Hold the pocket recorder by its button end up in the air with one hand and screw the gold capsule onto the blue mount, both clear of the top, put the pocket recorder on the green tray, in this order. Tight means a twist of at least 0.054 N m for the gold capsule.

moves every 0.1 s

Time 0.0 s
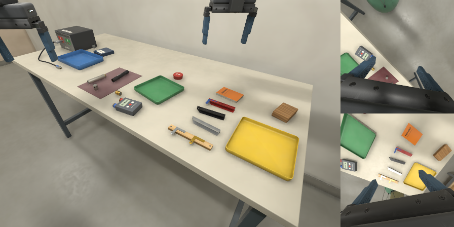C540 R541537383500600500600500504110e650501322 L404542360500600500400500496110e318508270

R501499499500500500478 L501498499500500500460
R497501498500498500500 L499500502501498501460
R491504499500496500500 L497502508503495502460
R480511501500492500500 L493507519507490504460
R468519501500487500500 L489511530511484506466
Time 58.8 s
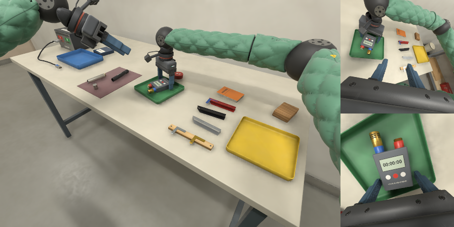C541 R493603432497600498444501583088e599543362 L464545383576563518548466419050e328557304

R501476499
R502465499e495486500
R506456495e500481498
R513454489e507482496
R522455483e517483492
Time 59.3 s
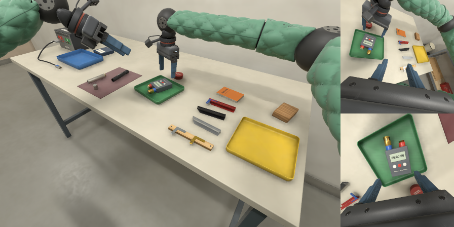C541 R496587430497600498444500583088e602534360 L464545383576563518547466419050e328557304

R528457479
R526464481
R519474486
R510486492
hold
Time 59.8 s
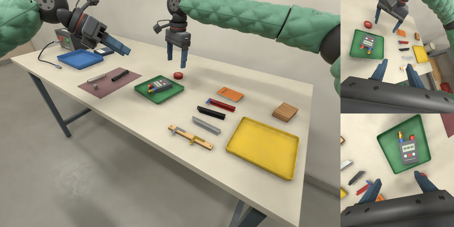C540 R506571423497600498444500583088e613528355 L464545383576563518548466419050e328557305

hold
hold
hold
R501498498
hold
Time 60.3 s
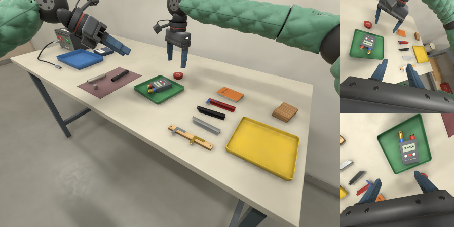C540 R506572423497600498444500583088e613528355 L464545383576563518548466419050e328557304

R501498498
hold
R501498499
hold
hold
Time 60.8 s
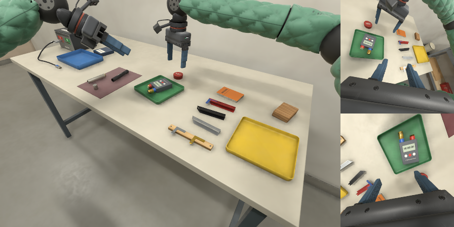C540 R506571423497600498444500583088e613528355 L464545383576563518548466419050e328557304

done
